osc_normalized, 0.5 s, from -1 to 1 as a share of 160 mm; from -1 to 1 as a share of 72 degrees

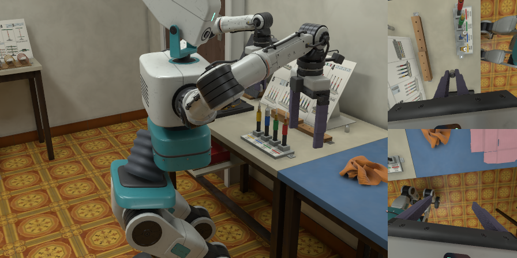R 306 -405 243, 0 0 -100, 0 -100 0, 128. L 420 189 186, 1 1 -100, -96 -29 -1, 18. Base. Camera -241 -1393 718, 22 90 -39, 97 -24 -2

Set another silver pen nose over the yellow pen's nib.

[0.000, 0.000, 0.000, 0.000, 0.000, 0.000, -1.00, -0.182, -0.420, 0.030, 0.002, 0.000, 0.322, 1.00, 0.000, 0.000, 0.000]
